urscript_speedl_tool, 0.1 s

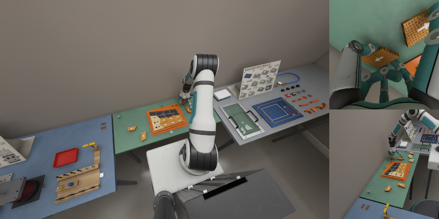R 183 847 663, 0 100 0, -97 0 -23, 42, tips 0 -38 147, 110 -36 130, 14 20 147, -14 20 147, 20 7 93. Base. Camera 867, 0 83 56, 100 0 0

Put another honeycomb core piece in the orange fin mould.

speedl(in_tool([0.000, 0.000, 0.000, 0.00, 0.00, 0.00]), a=5)
rq_move(212)
set_thumb([0.000, 0.029, -0.007])
set_index([0.000, 0.000, 0.000])
set_middle([0.000, 0.000, 0.000])
set_ring([0.000, 0.000, 0.000])
set_little([0.000, 0.000, 0.000])
set_base([0.000, 0.000, 0.00])
